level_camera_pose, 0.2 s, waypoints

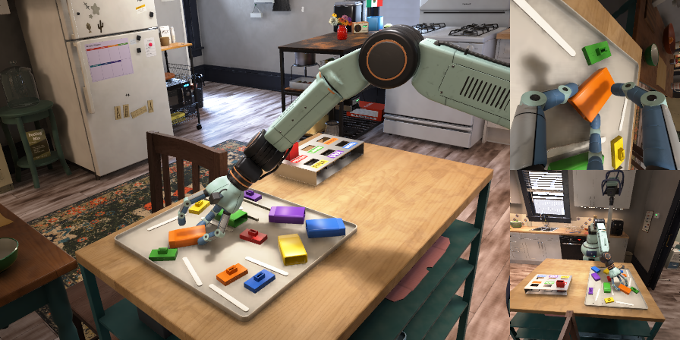R -177 538 901, -70 70 -12, -49 -36 79, 58, tips 0 -37 147, 31 18 146, -32 19 147. Base. Camera 574, -3 40 92, 100 6 0
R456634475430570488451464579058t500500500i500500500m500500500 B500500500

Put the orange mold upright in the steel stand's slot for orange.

R456630475425565488453462580042t500504500i499499500m503498499
